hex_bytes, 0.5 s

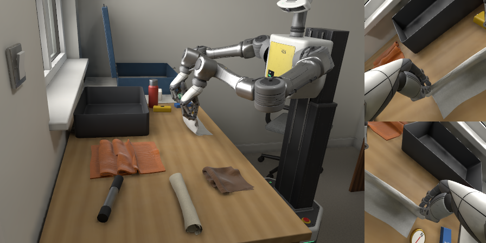R 24 464 1499, 33 94 8, -92 34 -21, 0, tips 18 48 132, 26 61 136, 6 58 134, -11 46 60. L 75 464 1268, 33 94 6, 92 -34 20, 0, tips 18 -48 132, 26 -61 136, 7 -58 134, -11 -47 60. Base. Camera 551, 2 36 93, 100 -5 0

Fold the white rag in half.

80195389587F7FB7FDFFF8008008008008008008008008008008008007F86B189678C80E806FFF800800800800800800800800800800800800800800800
